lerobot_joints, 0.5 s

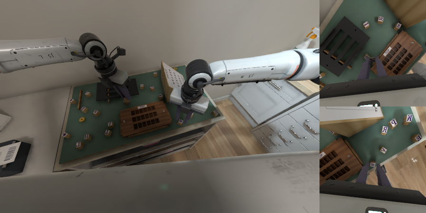R joints 90 38 -102 120 -96 80 -68, 363 -127 61, 0 0 -100, -49 -87 0, 29. L joints 96 36 -104 96 -86 72 28, 497 137 88, 6 -12 -99, -51 -86 7, 20. Torso joints 354. Base. Head -5 56. Camera 141 -6 511, 56 -4 -83, -8 -100 0
{"right_j1.pos": 90.0, "right_j2.pos": 38.0, "right_j3.pos": -101.7, "right_j4.pos": 120.2, "right_j5.pos": -95.9, "right_j6.pos": 80.0, "right_j7.pos": -68.3, "right_grip.pos": 23, "left_j1.pos": 95.5, "left_j2.pos": 36.3, "left_j3.pos": -103.7, "left_j4.pos": 95.7, "left_j5.pos": -86.0, "left_j6.pos": 71.7, "left_j7.pos": 27.8, "left_grip.pos": 16, "t1.pos": 354.2, "forward.pos": 0.0, "left.pos": 0.0, "turn_left.pos": 0.0, "pan.pos": -4.5, "tilt.pos": 56.2}

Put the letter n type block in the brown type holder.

{"right_j1.pos": 90.0, "right_j2.pos": 37.9, "right_j3.pos": -101.7, "right_j4.pos": 120.1, "right_j5.pos": -95.9, "right_j6.pos": 80.1, "right_j7.pos": -68.2, "right_grip.pos": 23, "left_j1.pos": 91.5, "left_j2.pos": 35.1, "left_j3.pos": -101.4, "left_j4.pos": 113.1, "left_j5.pos": -93.6, "left_j6.pos": 63.1, "left_j7.pos": 3.1, "left_grip.pos": 10, "t1.pos": 354.3, "forward.pos": 0.0, "left.pos": 0.0, "turn_left.pos": 0.0, "pan.pos": -4.5, "tilt.pos": 56.1}
